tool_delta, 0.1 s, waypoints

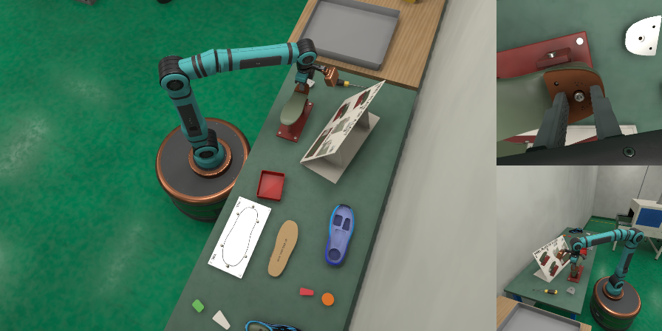R 128 1424 1079, 0 100 0, 40 0 92, 26. Base. Camera 1588, -8 90 43, 100 9 0

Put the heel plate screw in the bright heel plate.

R500500500500499500496 B500500500
